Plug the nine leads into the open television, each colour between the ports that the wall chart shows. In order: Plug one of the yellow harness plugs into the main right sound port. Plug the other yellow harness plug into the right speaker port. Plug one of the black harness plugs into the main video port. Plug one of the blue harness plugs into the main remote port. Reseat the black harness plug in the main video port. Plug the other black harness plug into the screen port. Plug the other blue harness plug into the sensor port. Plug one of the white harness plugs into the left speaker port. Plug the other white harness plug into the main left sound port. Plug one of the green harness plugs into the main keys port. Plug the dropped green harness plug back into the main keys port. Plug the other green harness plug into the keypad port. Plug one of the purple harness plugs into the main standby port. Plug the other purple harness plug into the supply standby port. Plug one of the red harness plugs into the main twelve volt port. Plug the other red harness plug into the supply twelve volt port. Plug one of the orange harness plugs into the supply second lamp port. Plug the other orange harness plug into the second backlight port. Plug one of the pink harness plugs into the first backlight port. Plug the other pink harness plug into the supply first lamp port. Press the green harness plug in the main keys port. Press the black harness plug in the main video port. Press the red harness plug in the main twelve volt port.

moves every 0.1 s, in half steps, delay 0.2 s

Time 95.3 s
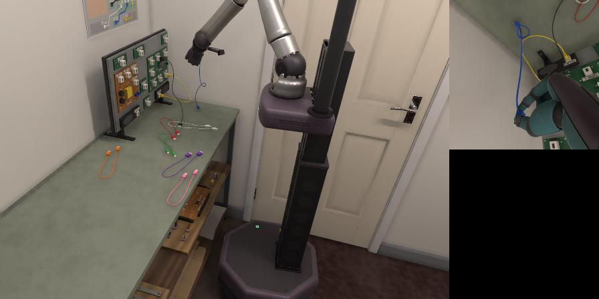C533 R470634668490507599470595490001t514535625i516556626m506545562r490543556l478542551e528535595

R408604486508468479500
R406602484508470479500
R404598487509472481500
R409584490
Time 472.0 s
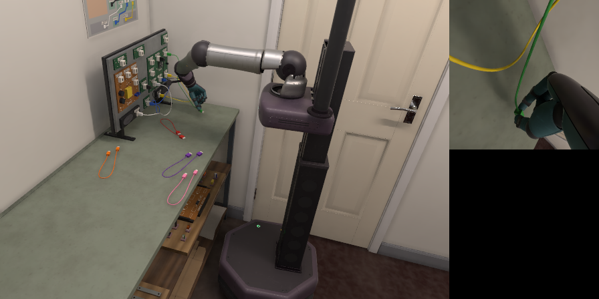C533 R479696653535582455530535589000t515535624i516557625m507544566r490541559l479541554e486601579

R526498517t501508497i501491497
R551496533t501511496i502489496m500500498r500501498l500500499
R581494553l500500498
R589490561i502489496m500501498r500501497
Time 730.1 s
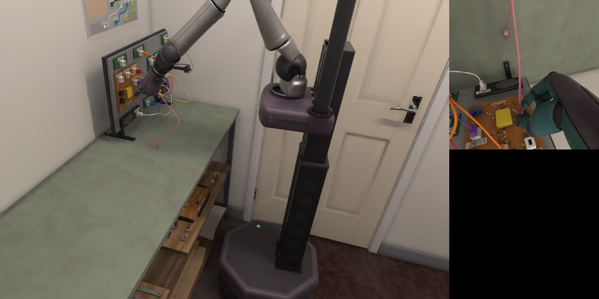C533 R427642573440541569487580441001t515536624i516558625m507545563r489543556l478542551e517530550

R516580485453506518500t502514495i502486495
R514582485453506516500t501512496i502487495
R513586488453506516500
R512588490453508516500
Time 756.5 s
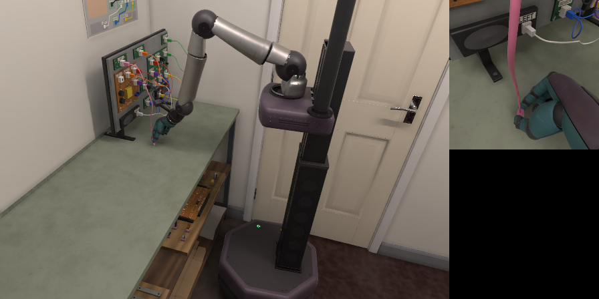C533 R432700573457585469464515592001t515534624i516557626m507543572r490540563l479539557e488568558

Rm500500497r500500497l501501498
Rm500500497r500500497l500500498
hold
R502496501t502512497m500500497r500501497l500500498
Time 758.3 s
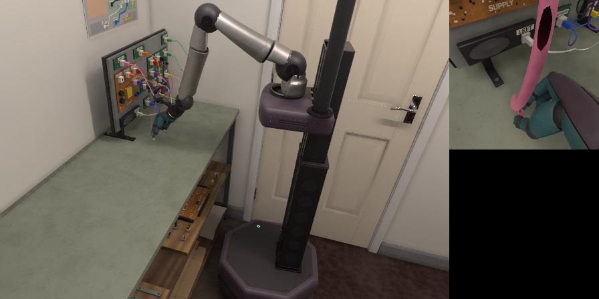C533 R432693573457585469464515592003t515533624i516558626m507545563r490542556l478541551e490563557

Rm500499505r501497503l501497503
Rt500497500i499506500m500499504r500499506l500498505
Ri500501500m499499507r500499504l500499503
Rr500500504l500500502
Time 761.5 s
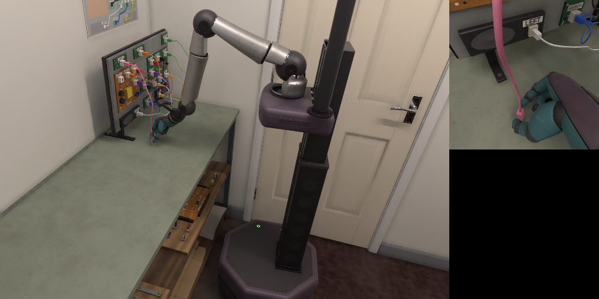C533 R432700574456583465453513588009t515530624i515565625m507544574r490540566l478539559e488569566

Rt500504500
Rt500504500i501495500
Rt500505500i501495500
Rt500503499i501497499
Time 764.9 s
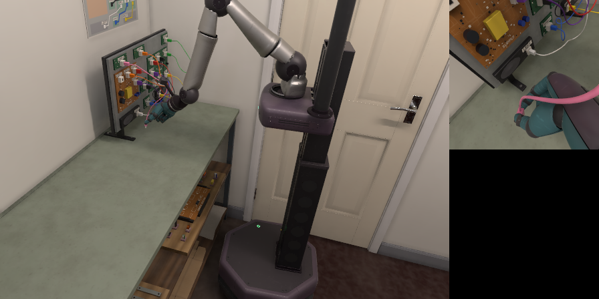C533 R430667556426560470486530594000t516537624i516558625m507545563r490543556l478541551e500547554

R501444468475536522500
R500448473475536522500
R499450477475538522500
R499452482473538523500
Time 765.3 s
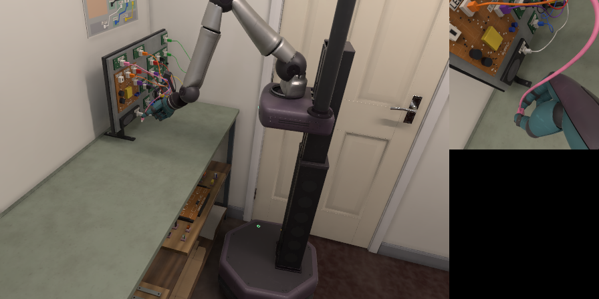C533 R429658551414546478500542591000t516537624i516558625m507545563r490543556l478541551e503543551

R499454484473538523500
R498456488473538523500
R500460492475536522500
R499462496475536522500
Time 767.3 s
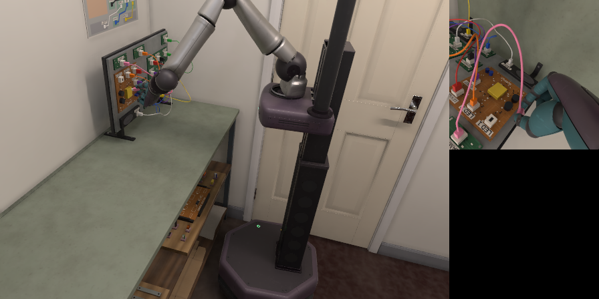C533 R422635562421502562518596520000t516537624i516558625m507545563r490543556l478541551e505541552

R467500551475538522500
R462500555477536521500
R455494551480528516500
R451486540487518512500
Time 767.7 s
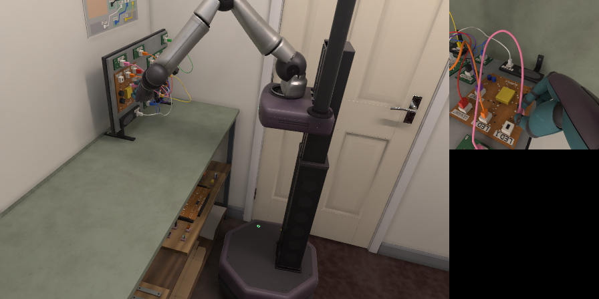C533 R417635570436503577509600503000t516537624i516558625m507545563r490543556l478541551e502544555

R464484525492510507500
R481490512
hold
hold
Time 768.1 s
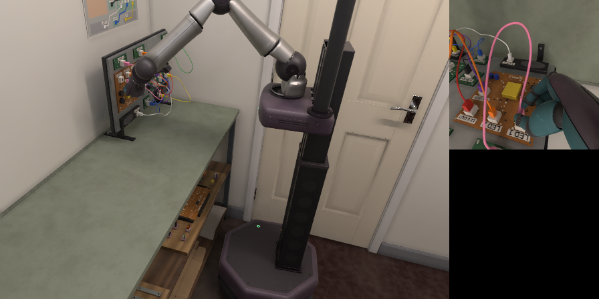C533 R411634576443505582503600496000t516537624i516558625m507545563r490543556l478541551e500547558

hold
hold
R499498502502498499500
R495500504504498501500
R491500505
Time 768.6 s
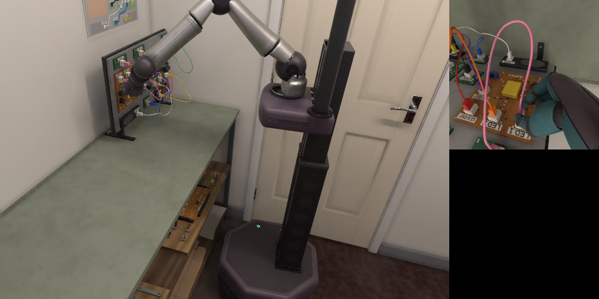C533 R411634576443505582503600496000t516537624i516558625m507545563r490543556l478541551e500547558

R491500505t502524489r499501499
R493498504
R495496506
R493496506501500498500
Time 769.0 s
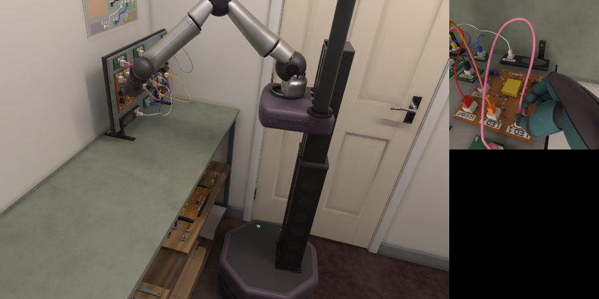C533 R409634576442503581503600498000t516537624i516559625m507545563r490543556l478541551e499548558

R493496506501500496500
R491498505502500493500
R489498505
R488498508503500495500
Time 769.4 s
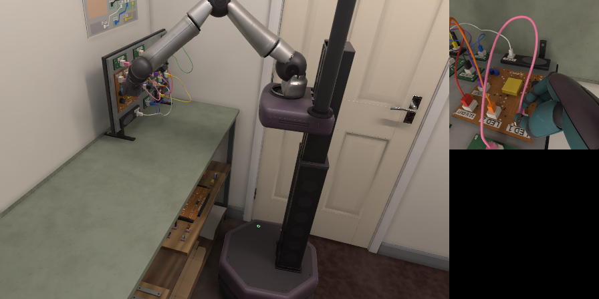C533 R408633576442504582505600499000t516537623i516559625m507545563r489543556l478541551e498549558

R486496508
R488496508501498498500
hold
Rt499522491i505475488
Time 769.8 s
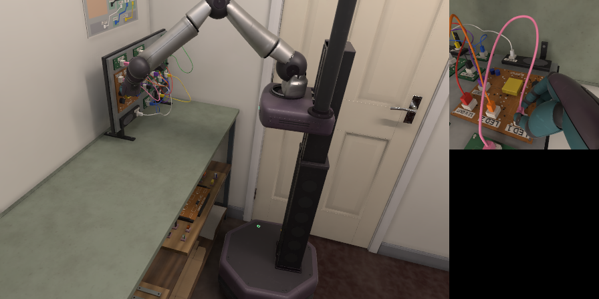C533 R407634577443505582508600500000t518538623i516559625m507545563r489543556l478541551e497551558

R492496507500500500500
hold
hold
hold
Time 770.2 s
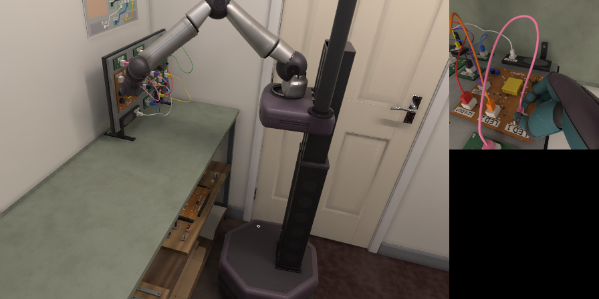C533 R407634577442505582509600500000t518537623i516559625m507545563r489543556l478541551e497551558

R492496507502500499500
R492496507503500497500
R493496506
hold
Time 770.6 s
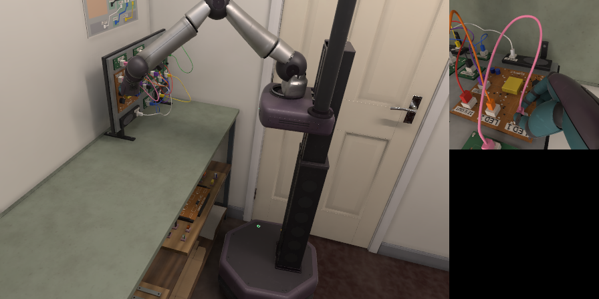C533 R406634577443505582510600501000t518537624i516558625m507545563r489543556l478541551e497551558

R492498507t498523490i505475488
hold
R490498507
hold
R490496507
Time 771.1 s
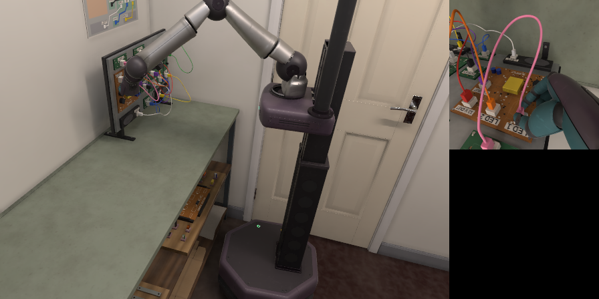C533 R406634577443505582511599501000t518537623i516558625m507545563r489543556l478541551e496552558

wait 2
R497498505
R502498501t497523490
R504498501
Rt498517494i504480492
R501498502500500500500t499506498i501493498
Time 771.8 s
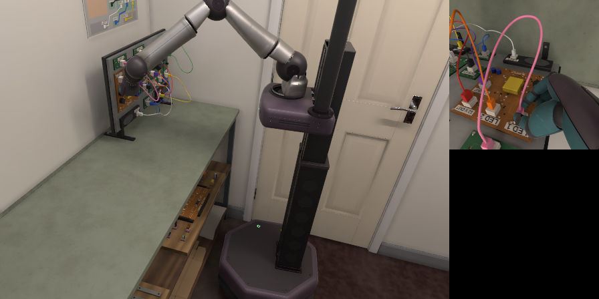C533 R406633577443505582510599501000t517537623i516558625m507545563r489543556l478541551e497552558

R499498502t501499500i499501500
Rt500497500i497503500
Rt500495500i498504500
Rt498492500i499506499m500499505r500498503l500500503
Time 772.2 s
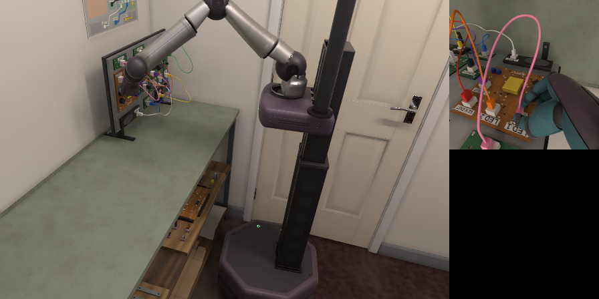C533 R406633577443505582511599502002t518536624i516560625m507545563r489543556l478541551e497552558

Ri499505500m500499504r500499503l500499503
R509498495i500503500m499499508r500499505l501498506
R515498487t499499501m499500504r500499503l500499504
R527496473r501497504l500500503
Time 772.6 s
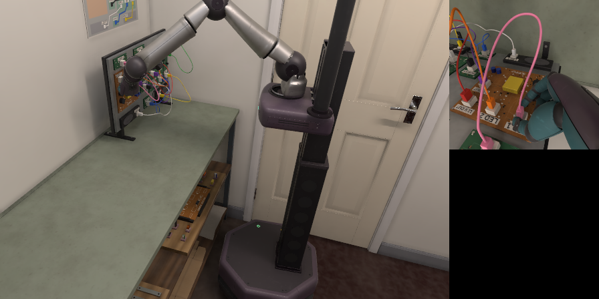C533 R406633577443505582511599502012t516528624i515566625m507544566r490542559l478541553e497552558

R538496459m500500502r500499504l500500502
R547494448m500500502r500499504
R549494448m500500502r500500502l501500502
R539496461m500500502r500500502
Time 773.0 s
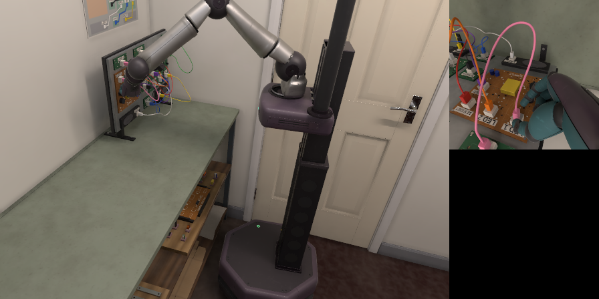C533 R410633572442505582510599501012t516528625i515567625m506543570r490540564l478540557e498549555

Rm500500502l501500501
Rm500500502
Rm500501502l500499501
hold
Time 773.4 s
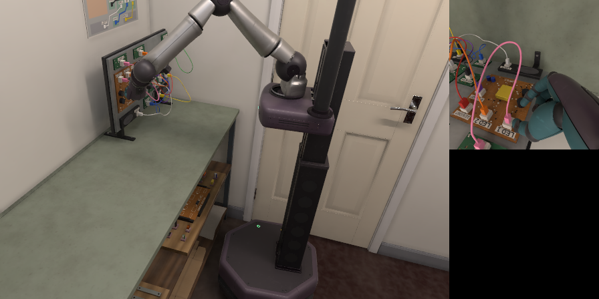C533 R415633566443505582510599502012t515528625i515567625m506543573r490540566l479540559e500547553

hold
R521478502502498499500t500488499i500511500
R543458504503496497500
R574438511510488493500t500490500
R600428520517482489500
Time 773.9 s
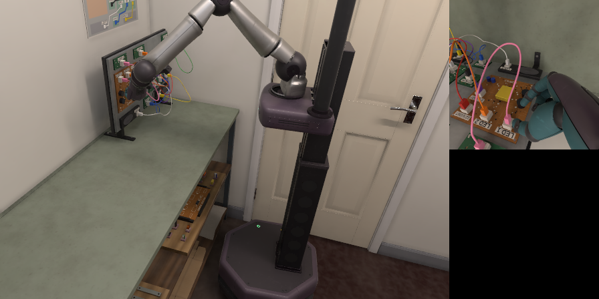C533 R416632566442505582511599502020t515523624i515572625m506544574r490540566l478539560e502545553

R616426532524476482500
R623428543527474479500
R621434556529472477500
R618440567530472474500
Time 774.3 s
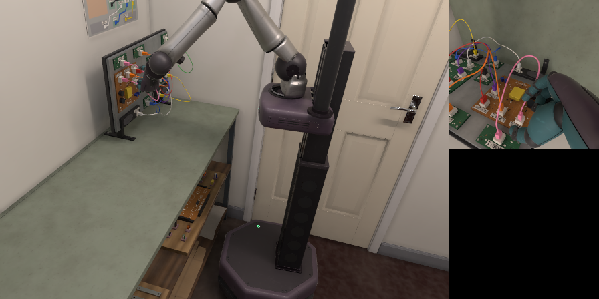C533 R431620569434501575517598513030t515516625i515578625m506544574r490540566l478539560e516531555

R609444584529474472500
R597448601527476471500
R575456618522480470500
R552464631516482470500
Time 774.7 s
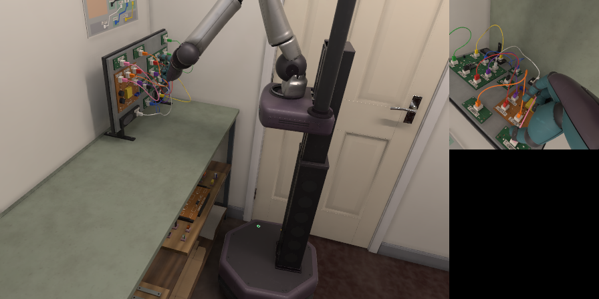C533 R449611579423500564527591532030t515516625i515578625m506544574r490540566l478539560e535520558

R520472638510484472500
R498478638503486476500
R489482622499490482500
R488484600497492489500
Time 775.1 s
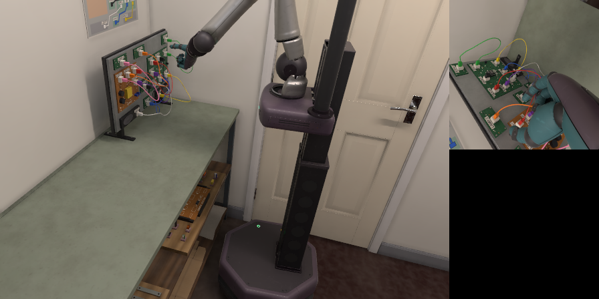C533 R456605599417508556537582543030t515516625i515578625m506544574r490540566l478539560e547516561

R496488562
hold
hold
hold
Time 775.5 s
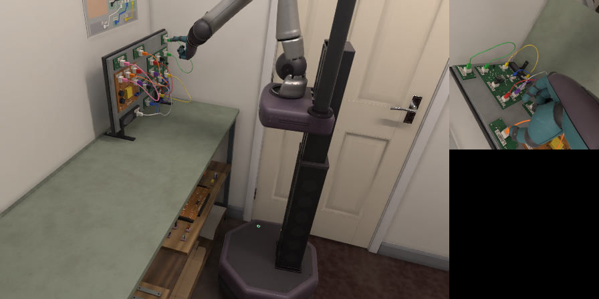C533 R454603614416514552541580544030t515516625i515578625m506544574r490540566l478539560e549515563

hold
R497492526497504505500t500507500i500489500
R492484550495506510500
R488476585489512520500i500493500
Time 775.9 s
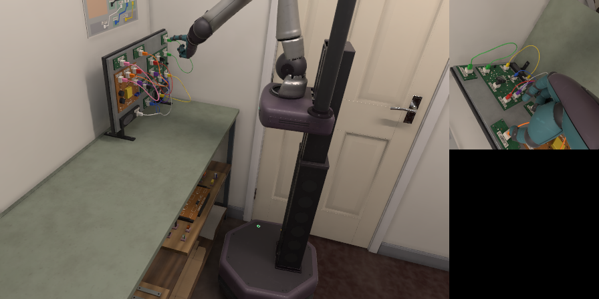C533 R454603615416514552540581543028t515517625i515576625m506544574r490540566l478539560e549515563

R484474607483516528500t500505500i500496500
R482486620479520533500t500502499
R481506627477522534500t500510498i501489498m500500498r500500498l501500498
R482532622477522534500t500505499i500495499m500500499r500500499l501500500
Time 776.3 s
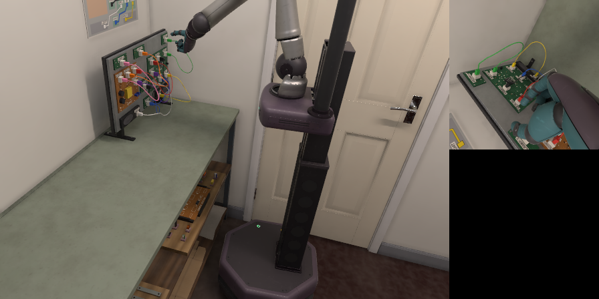C533 R451599630419507558532588534016t516524625i515567625m506544574r490540566l478539560e547516566

R482554620476522532500t500513497i501488496m500500498r500500498l500501498
R483574610478522530500t499497501i499506501m500500501r500500501l500500501
R485588603479520527500
R486598594480520525500
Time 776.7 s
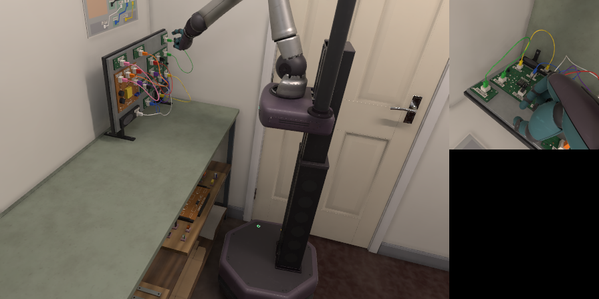C533 R448606650426501567519596519002t515534622i516558623m506544573r490540565l479539558e537522576

R487604589482518522500t500497501
R485608582481516520500
R484608578482516518500
R486594571486512515500
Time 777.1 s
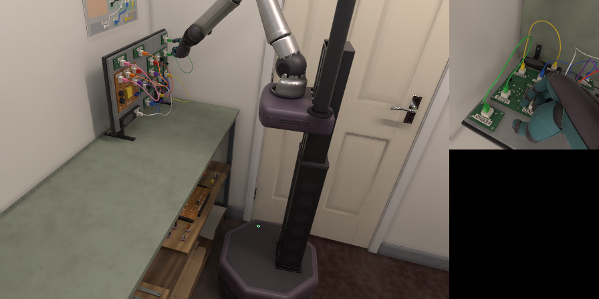C533 R446622666434500575507599507013t515527625i515567625m506544574r490540566l479539560e529532591

R487574560491508511500
R493544540
hold
R499506504
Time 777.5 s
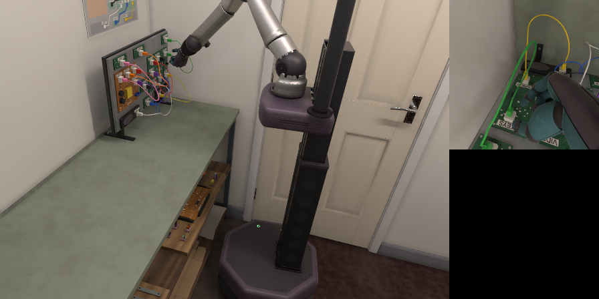C533 R443635677438500579501600500013t515527625i515567625m506544574r490540566l479539560e525543603

hold
hold
hold
hold
hold
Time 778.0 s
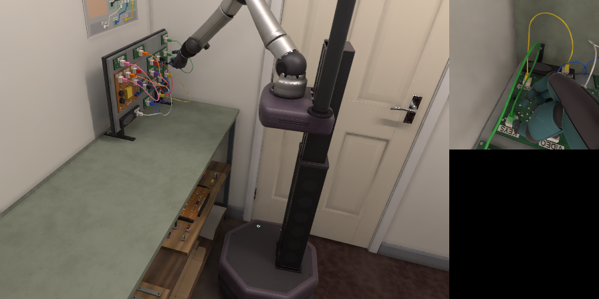C533 R443636677438500578500600500013t515527625i515567625m506544574r490540566l479539560e525545604

R503498497
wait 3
R488500510500508508500
R475502522502514514500
R470502532502514514500
R472502531501508510500t500507500i500496500
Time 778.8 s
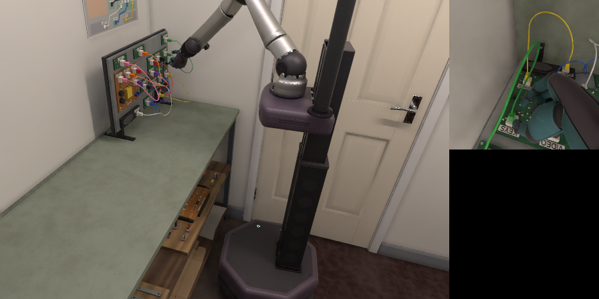C533 R442636679440498580497600500013t515527625i515567625m506544574r490540566l479539560e524546605

R482498524
R491496513t500507500i500496500
Rt500506500i500495500
Rt500505500
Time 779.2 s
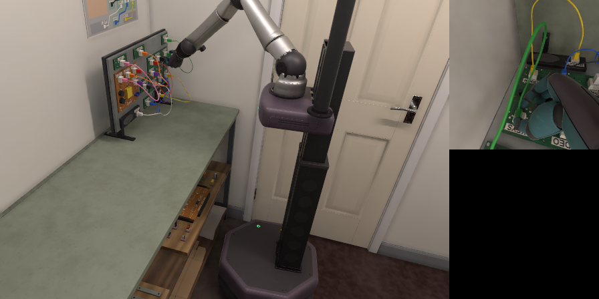C533 R438637684443495582493600501005t515533625i515563625m506544574r490540566l479539560e521550607

Rt500501499i500495500
Rt500503499i500498500
Rt501512496i502489496m500500499r500500499l500500499
R502498499t503523492i504481492m500500497r500500497l501500497
Rt503529488i505475488
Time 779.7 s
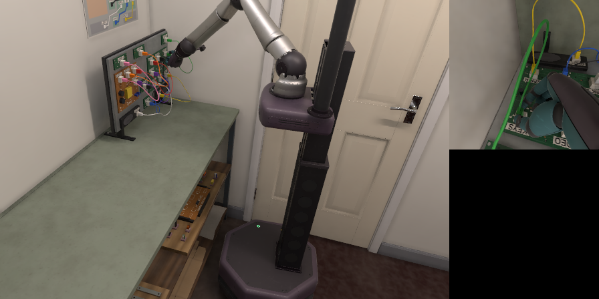C533 R438637684443495582493600501001t515535625i516559626m506544574r490540566l479539560e521550607

Rm500500497r500500497
Rm500500497r500500497l501500497
Rt504527488m500500497
Rm500500497r500500497
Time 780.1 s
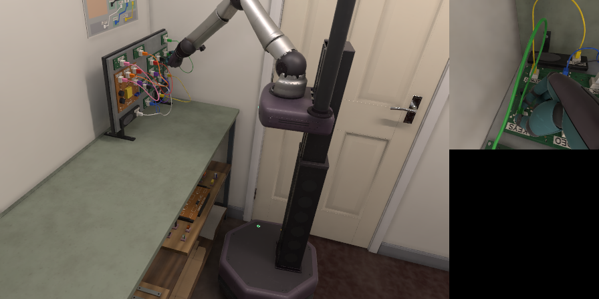C533 R438636684443495582493600501000t514537624i516559625m506544570r490540562l479539556e521550607

Rm500500497r500500497l500500498
R502498499499498496500
R504496499493494490500m500500497r500501497l500501498
R502494499492494486500
R498494501494494487500
